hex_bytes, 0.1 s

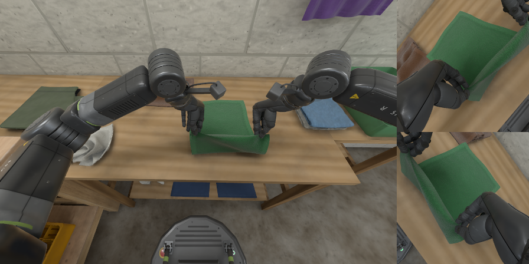R 195 380 275, 0 94 -35, -38 32 87, 0, tips 16 35 124, 21 50 125, 4 49 127, -12 47 122, -28 49 109. L -10 380 280, 0 94 -35, -37 -32 -87, 0, tips 17 -43 123, 21 -59 126, 4 -55 125, -13 -51 122, -28 -53 109. Base. Head 0 46. Camera 1272, 0 81 59, 100 0 0

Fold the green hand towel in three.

7E38627DB84781F7FFFFF8008008008008008008008008008008008008008008007D97A57DD7B48147FDFFF800800800800800800800800800800800800800800800800800800800800
